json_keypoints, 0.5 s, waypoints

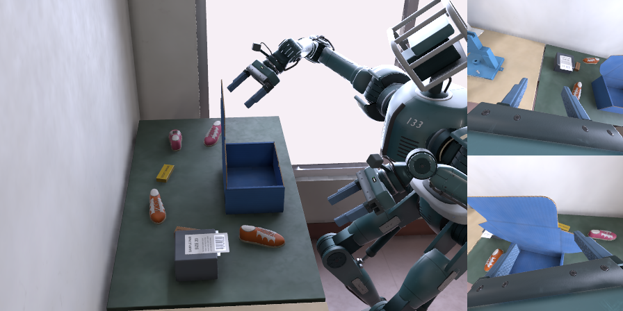R 515 -286 285, 82 12 -56, 15 -99 1, 110. L 482 316 279, 79 -21 -57, -26 -97 -1, 68. Base. Camera 1009 1203 1073, -25 -80 -54, -95 30 0
{"right": {"points": [416.7, -299.8, 352.6, 505.6, -221.4, 284.9, 524.8, -350.0, 286.1]}, "left": {"points": [386.8, 341.5, 347.8, 470.6, 273.8, 279.1, 493.5, 358.7, 279.7]}, "base": [0.0, 0.0, 0.000]}

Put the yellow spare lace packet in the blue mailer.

{"right": {"points": [417.3, -300.3, 352.2, 506.1, -221.8, 284.5, 525.4, -350.3, 285.6]}, "left": {"points": [387.4, 341.2, 347.9, 471.1, 273.6, 279.0, 494.0, 358.4, 279.5]}, "base": [125.7, -21.7, -0.276]}
